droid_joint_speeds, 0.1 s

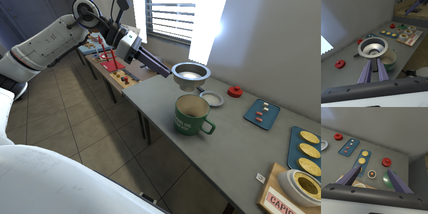R joints -11 69 63 132 -102 107 30, 368 -476 219, 67 -14 -73, -21 -98 0, 100. L joints 84 66 -60 107 -63 66 -25, 495 168 228, 33 -73 -60, -91 -41 0, 21. Torso joints 261. Base. Camera 145 33 413, 65 29 -70, 40 -91 0

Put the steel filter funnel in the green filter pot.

[0.00, 0.00, 0.00, 0.00, 0.00, 0.00, 0.00, 0.22, -0.06, 0.17, -0.01, 0.69, -0.20, -0.31, 0.50, 1.00, 0.000, 0.000, 0.000, 0.00]
